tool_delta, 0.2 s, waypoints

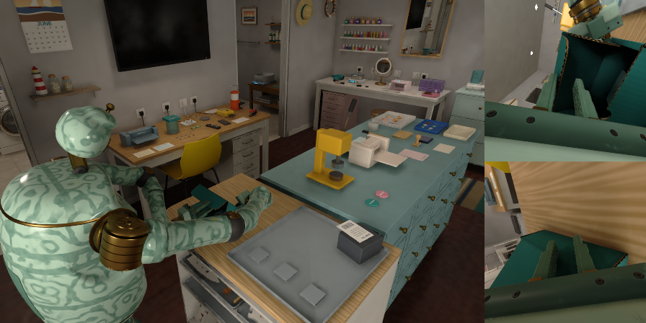R -34 789 1125, -43 66 61, 55 73 -41, 26. L -158 703 1026, 73 -16 67, 12 99 10, 26. Base. Camera 844, -1 44 90, 100 3 0

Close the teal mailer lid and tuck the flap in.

R500500500 L500506494465500499499 B500500500
